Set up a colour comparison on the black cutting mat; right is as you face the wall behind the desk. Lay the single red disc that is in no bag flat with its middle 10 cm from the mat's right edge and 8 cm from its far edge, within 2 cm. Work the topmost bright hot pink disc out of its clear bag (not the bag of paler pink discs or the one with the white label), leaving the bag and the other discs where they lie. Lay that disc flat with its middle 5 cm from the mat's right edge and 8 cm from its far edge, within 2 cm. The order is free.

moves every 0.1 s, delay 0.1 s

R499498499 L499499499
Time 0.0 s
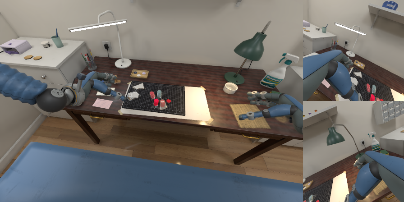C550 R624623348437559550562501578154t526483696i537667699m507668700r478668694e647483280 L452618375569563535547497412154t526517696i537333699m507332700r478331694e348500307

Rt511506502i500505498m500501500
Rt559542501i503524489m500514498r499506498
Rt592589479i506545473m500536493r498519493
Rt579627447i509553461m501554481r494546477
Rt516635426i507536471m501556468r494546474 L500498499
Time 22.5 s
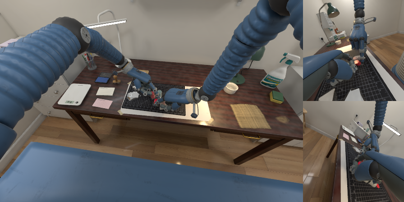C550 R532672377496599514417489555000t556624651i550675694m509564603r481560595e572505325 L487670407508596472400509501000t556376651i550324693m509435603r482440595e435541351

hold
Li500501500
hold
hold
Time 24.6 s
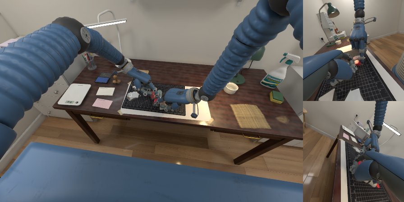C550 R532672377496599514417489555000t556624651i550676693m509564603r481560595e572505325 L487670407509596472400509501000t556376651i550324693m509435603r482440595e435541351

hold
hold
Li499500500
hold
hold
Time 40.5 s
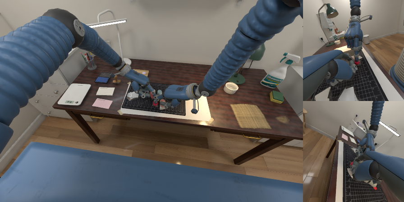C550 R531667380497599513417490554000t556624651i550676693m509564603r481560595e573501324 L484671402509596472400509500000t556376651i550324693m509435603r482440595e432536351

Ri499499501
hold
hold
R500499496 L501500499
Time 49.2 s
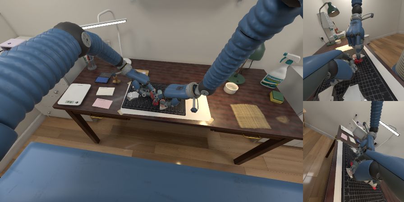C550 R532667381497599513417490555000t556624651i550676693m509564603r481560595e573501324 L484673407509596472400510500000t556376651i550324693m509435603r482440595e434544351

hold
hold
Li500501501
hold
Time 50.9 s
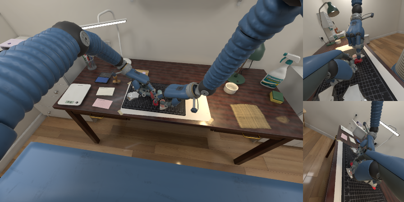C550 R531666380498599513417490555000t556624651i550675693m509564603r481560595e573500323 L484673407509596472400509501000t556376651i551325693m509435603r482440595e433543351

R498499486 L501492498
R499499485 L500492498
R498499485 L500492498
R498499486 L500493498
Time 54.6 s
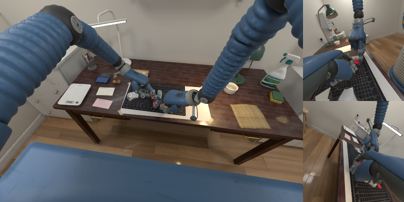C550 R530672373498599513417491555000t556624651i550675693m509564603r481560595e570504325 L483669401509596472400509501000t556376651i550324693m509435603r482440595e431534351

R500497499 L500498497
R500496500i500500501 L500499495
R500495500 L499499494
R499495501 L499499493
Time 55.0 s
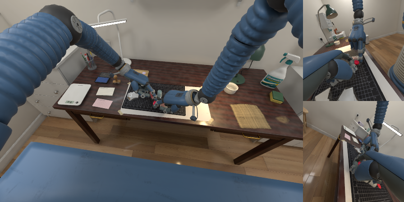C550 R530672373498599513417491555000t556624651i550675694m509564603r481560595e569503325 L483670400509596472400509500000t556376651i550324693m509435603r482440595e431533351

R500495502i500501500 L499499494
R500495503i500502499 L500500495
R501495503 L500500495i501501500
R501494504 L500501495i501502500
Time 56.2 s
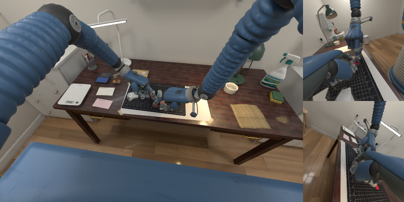C550 R530669377498599513417491555000t556624651i550677693m509564603r481560595e571502324 L483670399509596472400510500000t556376651i551324693m509435603r482440595e430533351

Ri499499500 Li500502501
R501497501 Li499502501
Ri500499500 L500499499501500501500
Li499501501
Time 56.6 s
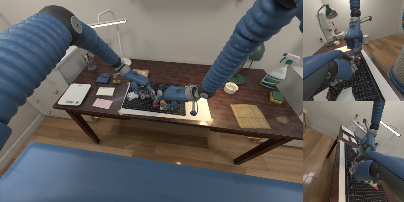C550 R531668378498599513417491555000t556624651i549676693m509564603r481560595e572502324 L483670400509596472400509501000t556376651i551325693m509435603r482440595e431534351

hold
hold
hold
hold
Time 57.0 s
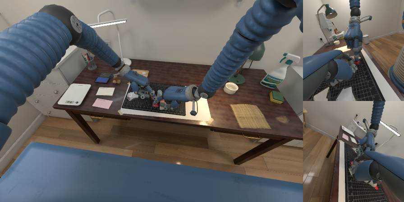C550 R531668378498599513417491555000t556624651i550676693m509564603r481560595e572502324 L483671400509596473400509500000t556376651i550325694m509435603r482440595e431533351

Li499500500
hold
hold
Li500500499
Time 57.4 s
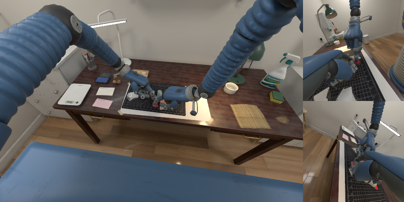C550 R531668378498599513417491555000t556624651i550676693m509564603r481560595e572502324 L483671400509596473400509501000t556376651i550325694m509435603r482440595e431533351

hold
hold
Li500499500
Ri501500500
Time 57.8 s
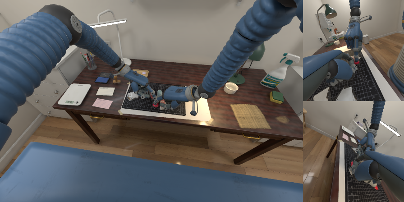C550 R531668378498599513417491555000t556624651i550676693m509564603r481560595e572502324 L483671400508596473400509501000t556376651i550325693m509435603r482440595e431533351

R500498498 L501497499
R501496497 L501495500
R501494497 L501492500
R501492496 L501490501
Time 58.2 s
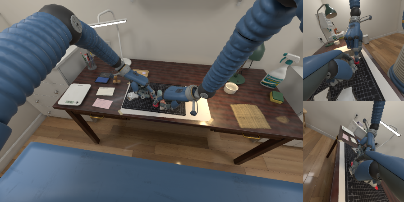C550 R531668377498599513417491555000t556624651i551676693m509564603r481560595e572501324 L483670400508596473400509501000t556376651i550324693m509435603r482440595e431533351

R502490496 L501488503
R506488498 L501486509e502511500
R511486500 L502484514e502516501
R515484502 L502483518
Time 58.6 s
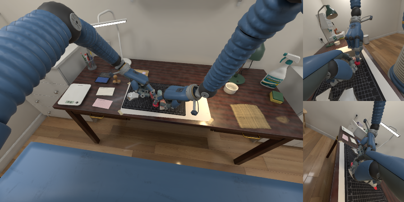C550 R532665377498599514417491555000t556624651i551676693m509564603r481560595e573498323 L483667402508596473400509501000t556376651i550324693m509435603r482440595e431532351

R518485504 L502484521
R522488508 L503487525
R525491513e524503501 L503491529
R527493516 L504495531
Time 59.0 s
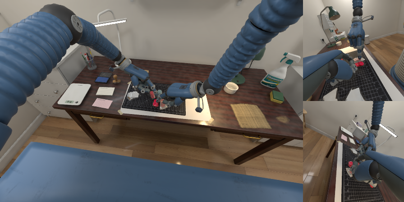C550 R537661379498599514417491555000t556624651i551676693m509564603r481560595e578495321 L483662409508596473400509501000t556376651i550324693m509435603r482440595e433536351

R526494515 L504497527
R518496510 L503498518
L501498507
hold
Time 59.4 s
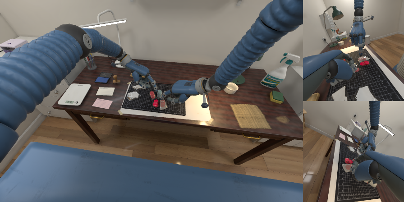C550 R544660383497599513417491555000t556624651i551676693m509564603r481560595e584496321 L484662417508596472400509501000t556376651i550324693m509435603r482440595e435548351

hold
hold
hold
L501498497500500500500
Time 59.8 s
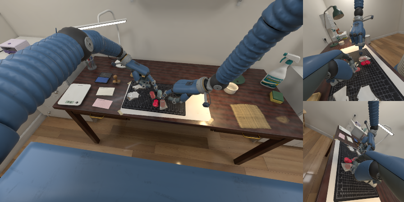C550 R544660384498599513417491555000t556624651i551676693m509564603r481560595e583496321 L484662417508596473400509501000t556376651i550324693m509435603r482440595e435548351

R500499498
R494500493 L500499491
R487502487 L499500483
R481503482 L498501476
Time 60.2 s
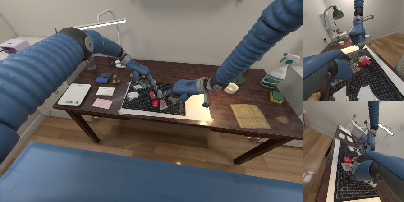C550 R543661383497599513417491555000t556624651i551676693m509564603r481560595e583496321 L484663416508596472400509501000t556376651i550324693m509435603r482440595e435546351

R477504479 L498501472
R476505478 L498501470
R476506478 L498502470e494484499
R478508480 L498505474e495493499
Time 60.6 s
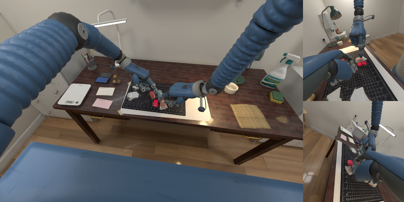C550 R536662377498599513417491555000t556624651i551676693m509564603r481560595e576496322 L484664408508596473400509500000t556376651i550324693m509435603r482440595e433536351

R482510484 L498508478e495503500
R485512487 L498511482
R488513489 L499512484
R491510491 L500509488
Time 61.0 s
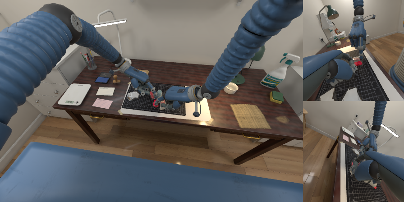C550 R531667373498599513417491555000t556624651i551676693m509564603r481560595e571498323 L483668402508596473400509501000t556376651i550324693m509435603r482440595e431533351

R494506494
hold
hold
hold
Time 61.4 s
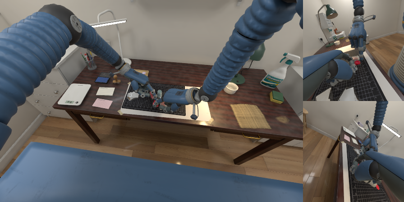C550 R530668372498599513417491555000t556624651i551676693m509564603r481560595e569500323 L483669401508596472400509501000t556376651i550324693m509435603r482440595e431533351

hold
R501500499 L500500497
R501502500 L500501496
R501504500 L500502494
R501504501 L500503494
R501504501
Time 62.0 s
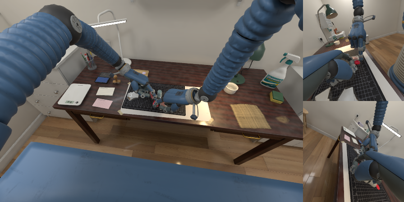C550 R530669372498599513417491555000t556624651i551676693m509564603r481560595e569501324 L483670400508596472400509501000t556376651i550324693m509435603r482440595e431533351

R501503501 L500500496
R501502500
R500502500
hold
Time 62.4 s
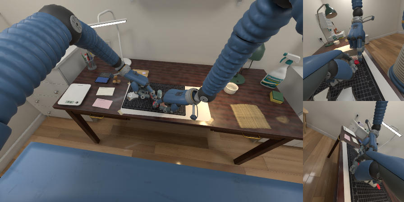C550 R530670373498599513417491555000t556624651i551676693m509564603r481560595e570502324 L483670400508596472400509501000t556376651i550324693m509435603r482440595e431533351

hold
hold
Ri499500500
Li501500500
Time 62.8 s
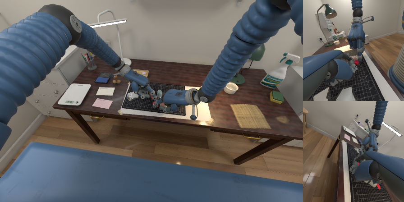C550 R530670373498599513417491555000t556624651i551676693m509564603r481560595e570502324 L483670400508596472400509501000t556376651i550324693m509435603r482440595e431533351

hold
Li501501500
Ri500500501
hold
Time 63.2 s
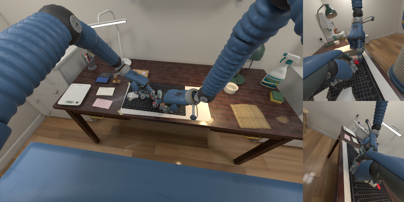C550 R530670373497599513417491555000t556624651i550676693m509564603r481560595e570503324 L483670400508596472400509501000t556376651i550324693m509435603r482440595e431533351

hold
hold
Ri500501499
R501499499i500502499 Li500500501
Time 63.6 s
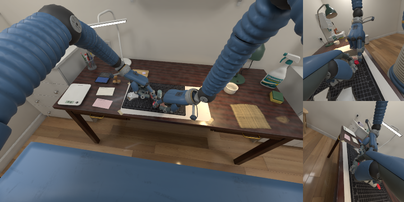C550 R530670373497599513417490555000t556624651i550676694m509564603r481560595e570503324 L483670400508596472400509500000t556376651i550324693m509435603r482440595e431533351

Ri500501499
hold
hold
Li500500499
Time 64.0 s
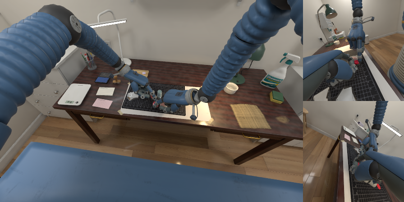C550 R530671373497599513417491555000t556624651i550676693m509564603r481560595e570503324 L483670400509596472400509500000t556376651i550324694m509435603r482440595e430533351

Ri499499500
Li500501500
Ri499499501
hold
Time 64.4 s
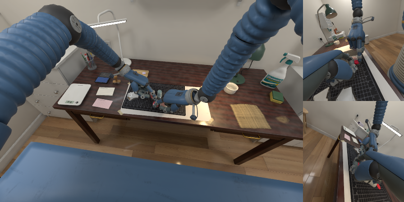C550 R530671373497599513417491555000t556624651i550676693m509564603r481560595e570503324 L483670400508596472400509501000t556376651i550324693m509435603r482440595e431533351

hold
hold
hold
hold
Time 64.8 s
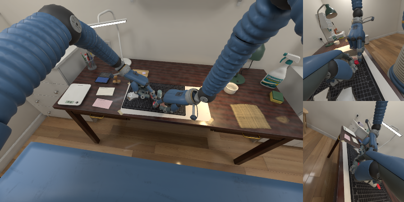C550 R530670373497599513417490555000t556624651i550676694m509564603r481560595e570503324 L483670400509596472400509500000t556376651i550324693m509435603r482440595e431533351

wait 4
R501498500
R501498502i500500499
R501498503
R501497504
R502497504
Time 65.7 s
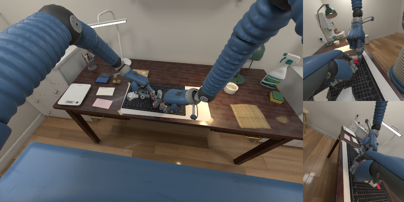C550 R530670374497599513417491555000t556624651i550675693m509564603r481560595e570503324 L483670400509596472400509500000t556376651i550324693m509435603r482440595e431533351

R502497505i500499501
R502497505
R502497505
R502497504i499500500
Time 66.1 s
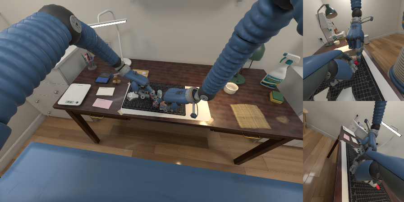C550 R530670376497599513417490554000t556624651i551675693m509564603r481560595e572503324 L483670400509596472400509500000t556376651i550324693m509435603r482440595e430533351

R502497504i498501500
R501497504
R501497504
Ri498500500
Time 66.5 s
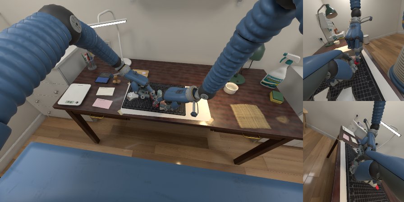C550 R531669377497599513417490554000t556624651i551676693m509564603r481560595e572502324 L483670400509596472400509500000t556376651i550324693m509435603r482440595e430533351

Li500501501
hold
R501499500 Li501502500
Li501501500
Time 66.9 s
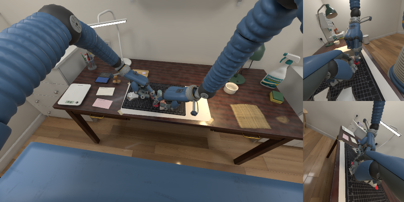C550 R531669378497599513417490554000t556624651i550676693m509564603r481560595e573502324 L483670400509596472400509500000t556376651i549324694m509435603r482440595e430533351

Li501501500
Ri499499500
hold
Li501501500
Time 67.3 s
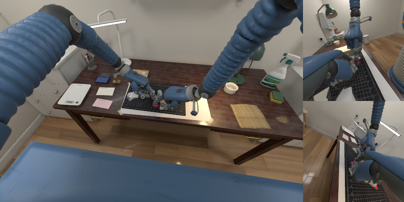C550 R531669378497599513417490554000t556624651i550676693m509564603r481560595e573502324 L483670400509596472400509500000t556376651i550324693m509435603r482440595e430533351

hold
hold
hold
hold
Ri499499501 Li501501501
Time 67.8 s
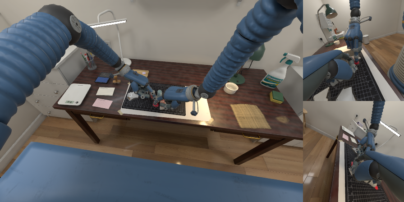C550 R531669378497599513417490554000t556624651i550676693m509564603r481560595e573502324 L483670400509596472400509500000t556376651i550324693m509435603r482440595e430533351

hold
hold
hold
Li501501500
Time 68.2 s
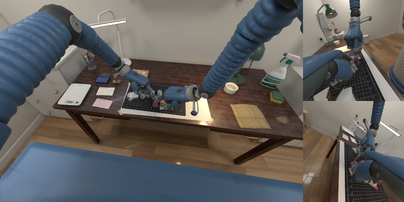C550 R531669378497599514417490554000t556624651i550675694m509564603r481560595e573502324 L483670400509596472400509500000t556376651i550325694m509435603r482440595e430533351

hold
hold
hold
hold
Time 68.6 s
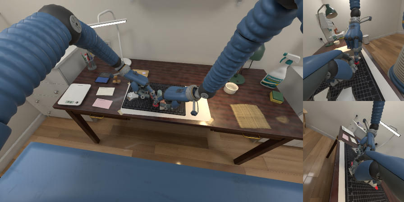C550 R531669378497599514417490554000t556624651i550676693m509564603r481560595e573502324 L483670400509596472400509500000t556376651i550325693m509435603r482440595e430533351

hold
hold
Li501500500
Ri499500500
hold
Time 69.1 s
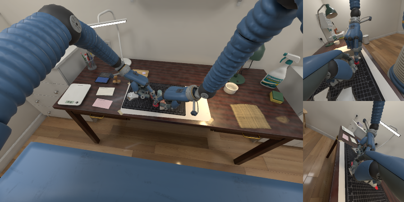C550 R531669378497599514417490554000t556624651i550676693m509564603r481560595e573502324 L483670400509596472400509500000t556376651i550325693m509435603r482440595e430533351

hold
hold
hold
hold
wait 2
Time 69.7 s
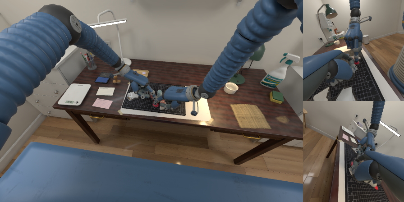C550 R531669378497599514417490554000t556624651i550676693m509564603r481560595e573502324 L483670400509596472400509500000t556376651i550325693m509435603r482440595e430533351

hold
hold
hold
hold
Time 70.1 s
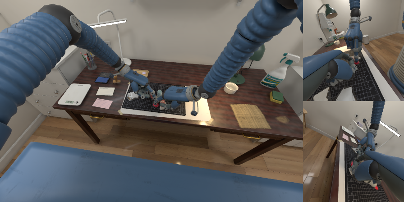C550 R531669378497599514417490554000t556624651i550676693m509564603r481560595e573502324 L483670400509596472400509500000t556376651i550325693m509435603r482440595e430533351

Ri500499500
Li500500499
hold
Ri499499500
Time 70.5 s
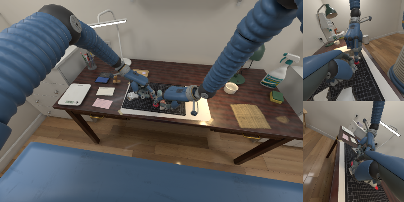C550 R531669378497599514417490555000t556624651i550676693m509564603r481560595e573502324 L483670400509596472400509500000t556376651i550325693m509435603r482440595e431533351

Li500500501
hold
hold
hold
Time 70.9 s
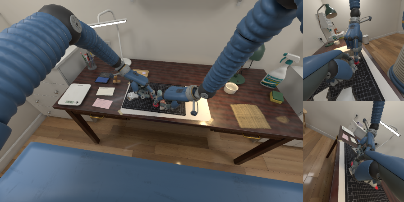C550 R531669378497599513417490555000t556624651i550675693m509564603r481560595e573502324 L483670400508596472400509500000t556376651i550324693m509435603r482440595e430533351

hold
hold
hold
Ri500499501
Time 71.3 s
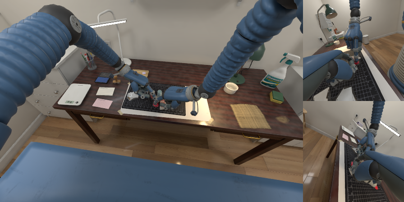C550 R531669378497599513417490555000t556624651i550675693m509564603r481560595e573502324 L483670400509596472400509500000t556376651i550324693m509435603r482440595e430533351

Li500501500
hold
hold
hold
